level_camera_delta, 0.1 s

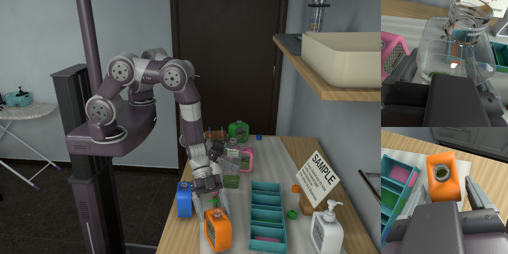R 59 635 751, 24 71 -66, -94 0 -34, 80. L 175 614 1053, 89 41 -18, -20 0 -98, 94. Base. Camera 742, -1 40 92, 100 3 0

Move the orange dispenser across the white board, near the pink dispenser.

R504512488500500500500 L500500500 B500500500
